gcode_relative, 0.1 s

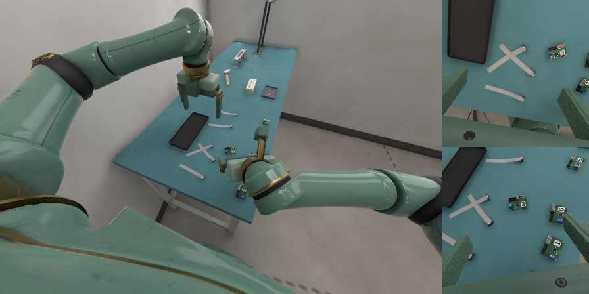R 408 69 147, 62 39 -68, 53 -85 0, 110. L 503 242 205, 0 0 -100, 0 -100 0, 110. Camera 159 29 526, 55 23 -80, 39 -92 0

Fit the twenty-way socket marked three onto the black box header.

T2 G91 G1 X-0.6 Y-0.3 Z-2.4 A0.2 B-0.4 C-1.5 S110.0
